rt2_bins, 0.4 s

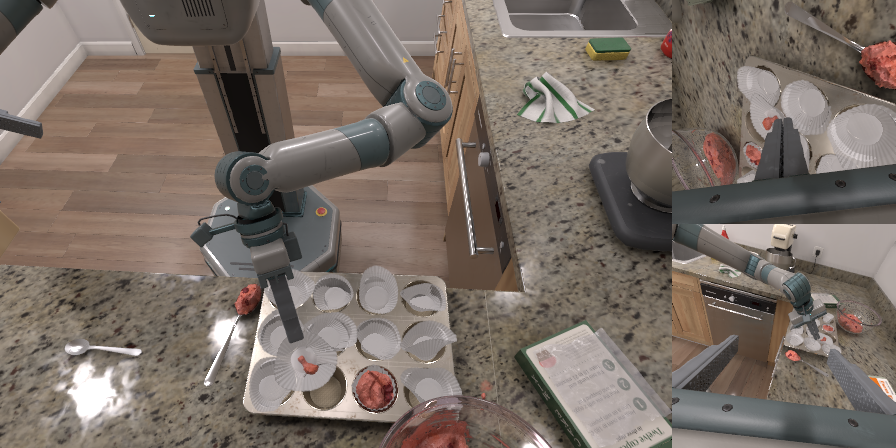R 616 -71 319, -11 89 -44, 99 14 4, 128. L 730 303 64, 51 23 -83, -75 -34 -56, 1. Camera 984 425 693, -60 -9 -80, -9 99 -5

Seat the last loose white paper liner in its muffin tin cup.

0 128 128 128 128 128 128 0 128 127 147 134 114 128 255
